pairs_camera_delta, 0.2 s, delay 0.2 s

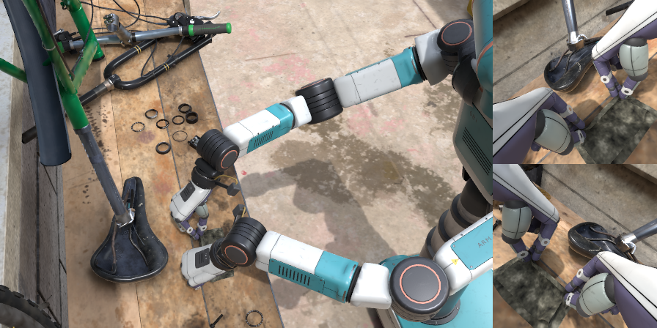R -117 160 1276, 17 73 66, -89 40 -21, 0, tips 16 41 123, 24 53 121, 7 51 124, -8 29 68, -17 31 60. L -92 238 1208, 9 49 87, 99 -9 -5, 0, tips 16 -39 123, 24 -52 120, 7 -51 124, -8 -29 68, -17 -30 61. Camera 1845, 0 -65 -76

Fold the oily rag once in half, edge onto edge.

R: position x=-2 y=-1 z=-1 grip=+31 thumb thumb_x=-1 thumb_y=-19 thumb_z=-1 index index_x=+0 index_y=+20 index_z=+2 middle middle_x=-1 middle_y=+19 middle_z=-1 ring ring_x=+0 ring_y=+2 ring_z=+8 little little_x=+0 little_y=+1 little_z=+6 | L: position x=-2 y=-1 z=-2 grip=+30 thumb thumb_x=-1 thumb_y=+17 thumb_z=-1 index index_x=+1 index_y=-18 index_z=+2 middle middle_x=+0 middle_y=-21 middle_z=-1 ring ring_x=-1 ring_y=+0 ring_z=+3 little little_x=+0 little_y=-1 little_z=+5
